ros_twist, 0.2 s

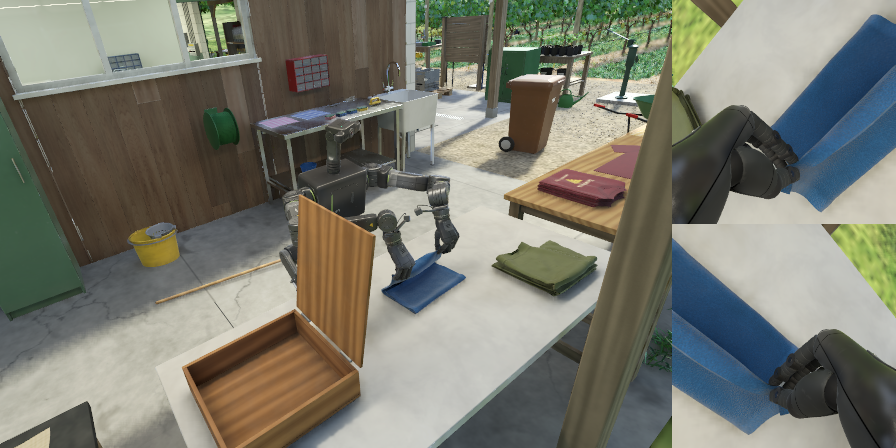R 593 -117 108, -29 -4 -96, 95 13 -29, 0, tips 16 39 125, 24 51 126, 4 50 126, -12 47 122, -28 49 109. L 585 109 108, -29 4 -96, -94 17 29, 0, tips 16 -35 125, 22 -50 125, 5 -48 125, -13 -47 122, -28 -49 109. Base. Camera 1470 -966 982, -73 49 -47, 59 80 -9

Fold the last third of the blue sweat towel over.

right_twist: {linear: {x: 0.074, y: 0.000, z: -0.042}, angular: {x: -0.06, y: 0.14, z: 0.01}}
right_gripper: {position: 0.000}
right_thumb: {thumb_x: 0.000, thumb_y: 0.000, thumb_z: 0.000}
right_index: {index_x: 0.000, index_y: 0.000, index_z: 0.000}
right_middle: {middle_x: 0.000, middle_y: 0.000, middle_z: 0.000}
right_ring: {ring_x: 0.000, ring_y: 0.000, ring_z: 0.000}
right_little: {little_x: 0.000, little_y: 0.000, little_z: 0.000}
left_twist: {linear: {x: 0.069, y: 0.003, z: -0.043}, angular: {x: 0.04, y: 0.15, z: 0.00}}
left_gripper: {position: 0.000}
left_thumb: {thumb_x: 0.000, thumb_y: 0.000, thumb_z: 0.000}
left_index: {index_x: 0.000, index_y: 0.000, index_z: 0.000}
left_middle: {middle_x: 0.000, middle_y: 0.000, middle_z: 0.000}
left_ring: {ring_x: 0.000, ring_y: 0.000, ring_z: 0.000}
left_little: {little_x: 0.000, little_y: 0.000, little_z: 0.000}
cmd_vel: {linear: {x: 0.000, y: 0.000}, angular: {z: 0.00}}
